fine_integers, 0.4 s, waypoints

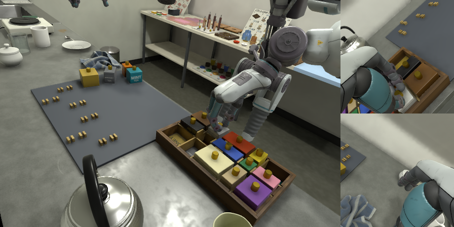R 591 -572 1163, 0 0 -100, 100 0 0, 119, tips 21 -14 152, 30 130 154, 6 130 155. L 563 214 979, 0 -1 -100, -96 28 0, 8, tips 21 -43 153, 34 -72 155, 9 -72 155. Base. Camera 1029 478 1339, -57 -59 -56, -76 64 10
59098,-57194,116262,22219,22206,-1,11900,2130,-1359,15191,2994,12959,15360,575,13026,15451,56339,21400,97916,18826,-25063,20,787,2146,-4336,15326,3408,-7170,15461,923,-7155,15492,0,0,0

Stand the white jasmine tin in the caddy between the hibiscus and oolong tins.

59094,-57189,116269,22213,22205,0,11900,2125,-1353,15192,2996,12954,15362,572,13023,15453,56333,21413,98218,18827,-25062,16,2055,2145,-3591,15338,3399,-8016,15462,918,-8080,15482,-3,-10,0
